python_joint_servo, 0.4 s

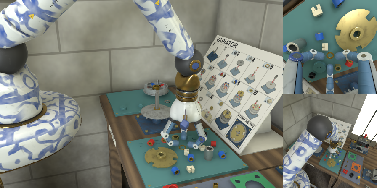R joints 25 44 14 104 -17 34 -123, 510 -114 822, 0 0 -100, -54 84 0, 31, tips 0 -23 132, 20 12 132, -20 12 132. Torso joints 545. Base. Camera 205 -702 1265, 26 88 -40, 96 -29 0
arm.servo_j([0.431, 0.772, 0.241, 1.808, -0.304, 0.599, -2.145])
arm.gripper.move(0.031)
arm.move_thumb(0.000, -0.023, 0.132)
arm.move_index(0.020, 0.012, 0.132)
arm.move_middle(-0.020, 0.012, 0.132)
torso.move(0.545)
base.move(0.000, 0.000, 0.000)

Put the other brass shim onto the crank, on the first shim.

arm.servo_j([0.424, 0.801, 0.231, 1.807, -0.315, 0.569, -2.135])
arm.gripper.move(0.028)
arm.move_thumb(0.000, -0.023, 0.133)
arm.move_index(0.019, 0.011, 0.132)
arm.move_middle(-0.020, 0.011, 0.133)
